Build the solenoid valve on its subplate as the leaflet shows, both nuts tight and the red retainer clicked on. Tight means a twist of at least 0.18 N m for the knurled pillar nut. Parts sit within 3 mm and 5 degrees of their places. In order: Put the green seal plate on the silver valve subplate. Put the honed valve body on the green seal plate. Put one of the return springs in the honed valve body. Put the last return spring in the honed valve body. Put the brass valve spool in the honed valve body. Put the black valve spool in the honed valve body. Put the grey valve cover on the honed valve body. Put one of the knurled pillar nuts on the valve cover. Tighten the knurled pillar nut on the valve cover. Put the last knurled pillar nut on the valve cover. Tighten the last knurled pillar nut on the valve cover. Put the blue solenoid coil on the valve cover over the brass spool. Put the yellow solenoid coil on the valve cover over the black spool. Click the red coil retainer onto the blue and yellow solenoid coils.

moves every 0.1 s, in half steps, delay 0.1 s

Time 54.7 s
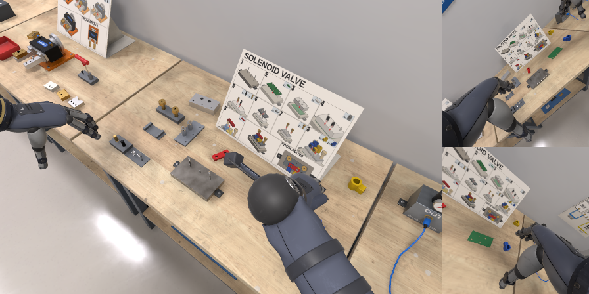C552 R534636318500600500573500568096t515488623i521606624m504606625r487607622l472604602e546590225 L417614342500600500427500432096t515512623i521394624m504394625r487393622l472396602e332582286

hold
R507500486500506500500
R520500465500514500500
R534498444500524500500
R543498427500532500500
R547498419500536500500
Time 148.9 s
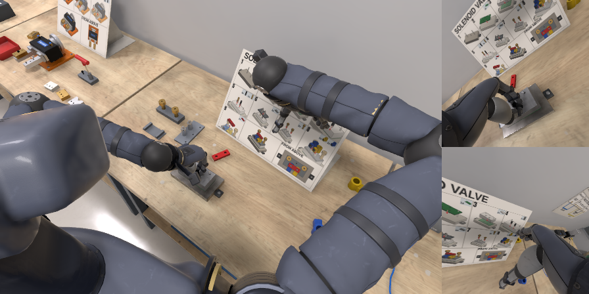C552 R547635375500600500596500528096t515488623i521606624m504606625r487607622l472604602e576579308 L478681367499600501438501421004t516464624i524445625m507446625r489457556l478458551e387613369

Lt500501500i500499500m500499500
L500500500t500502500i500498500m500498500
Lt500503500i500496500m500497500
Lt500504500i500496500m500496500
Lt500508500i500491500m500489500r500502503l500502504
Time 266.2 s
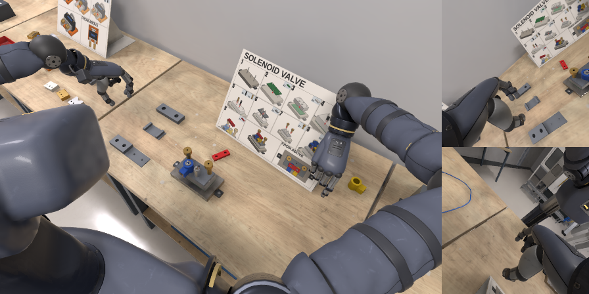C552 R568659346500600500455500411046t515505625i515589626m506543574r490541566l479539560e585589297 L423635405500600500431500428039t516480624i524427625m506426625r490460566l479461560e342583340

R536504498500538500500
R534504496500538500500
R534504496500536500500
R536504496500536500500
R536504498500538498500
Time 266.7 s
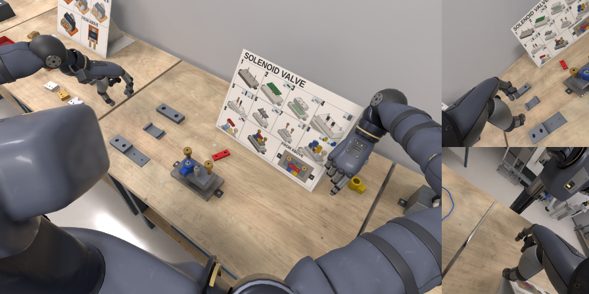C552 R577660346500600500426500432046t515505625i515589626m506543574r490541566l479539560e588592291 L423635405500600500431500428039t516480624i524427625m506426625r490460566l479461560e342583340

R534506500502538498500e507504478
R532506502502538500500e505500482
R530508504500538500500e505506486
R528510506500538500500e507516486
R528512508500538500500
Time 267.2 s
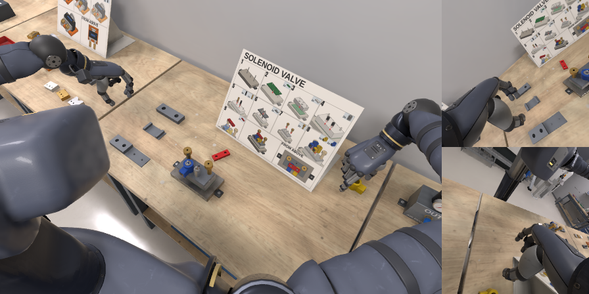C552 R587662346501600500407500463046t515505625i515589626m506543574r490541566l479539560e590593286 L423635405500600500431500428039t516480624i524427625m506426625r490460566l479461560e342583340

R526514508500538500500
R523514510502536500500
R521516513502536500500
R519516515500536500500
R511510509500522500500
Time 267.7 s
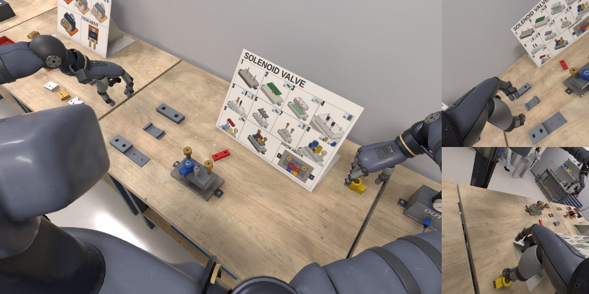C552 R594666349500600500400500499046t515505625i515589626m506543574r490541566l479539560e591597283 L423635405500600500431500428039t516480624i524427625m506426625r490460566l479461560e342583340

hold
R500500500
hold
R502500502500502498500
R507508509500516500500
R515518515500532500500
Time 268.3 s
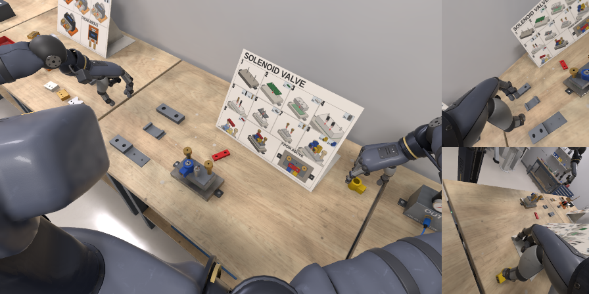C552 R595667350500600500400500509046t515505625i515589626m506543574r490541566l479539560e592598283 L423635405500600500431500428039t516480624i524427625m506426625r490460566l479461560e342583340

R517522519500538500500
R515522523502538500500
R515524523502538500500
R515524523500538500500
R515524523500538500500
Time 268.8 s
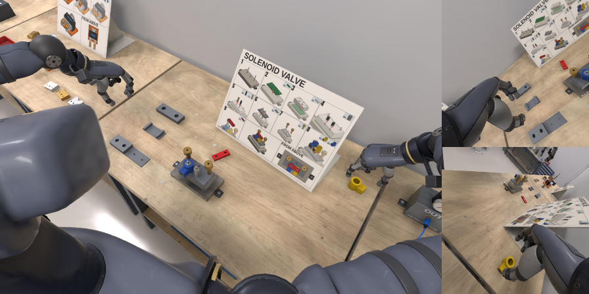C552 R600674356500600500411500545046t515505625i515589626m506543574r490541566l479539560e592601282 L423635405500600500431500428039t516480624i524427625m506426625r490460566l479461560e342583340

R515524523502536500500
R513526519502532498500
R511528515500526498500
R505530508500516500500
R502530504
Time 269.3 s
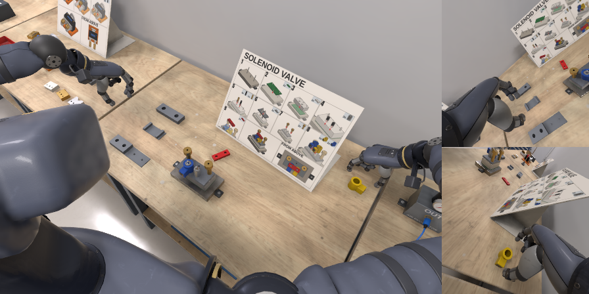C552 R603680361500600500427500568046t515505625i515589626m506543574r490541566l479539560e592603282 L423635405500600500431500428039t516480624i524427625m506426625r490460566l479461560e342583340

R500518502
hold
hold
hold
hold
